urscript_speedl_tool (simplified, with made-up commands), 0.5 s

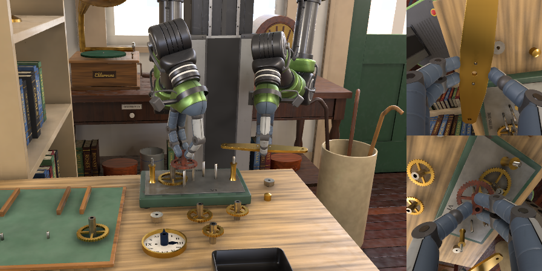R -31 325 861, -4 100 5, -64 -6 77, 1, tips 0 -10 146, 12 9 147, -12 9 147. L 154 353 979, 1 100 3, -14 3 -99, 32, tips 0 25 146, 12 -24 146, -12 -24 146. Base. Camera 441, 1 32 95, 100 -2 0

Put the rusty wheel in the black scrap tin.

right: speedl(in_tool([0.039, -0.110, -0.038, 0.00, 0.00, 0.00]), a=5)
right: rq_move(255)
right: set_thumb([0.000, 0.000, 0.000])
right: set_index([0.000, 0.000, 0.000])
right: set_middle([0.000, 0.000, 0.000])
left: speedl(in_tool([0.000, 0.000, 0.000, 0.00, 0.00, 0.00]), a=5)
left: rq_move(220)
left: set_thumb([0.000, 0.000, 0.000])
left: set_index([0.000, 0.000, 0.000])
left: set_middle([0.000, 0.000, 0.000])
set_base([0.000, 0.000, 0.000])
